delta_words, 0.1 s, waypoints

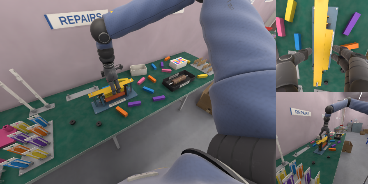R -171 476 518, -5 99 10, 52 11 -85, 62, tips 0 -43 177, 15 42 178, -15 42 178. Base. Camera 1370, 0 71 71, 100 0 0

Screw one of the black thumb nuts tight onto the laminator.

R up 5 tipaway 0 open 1t500501499i500500500m500501500 B500500500
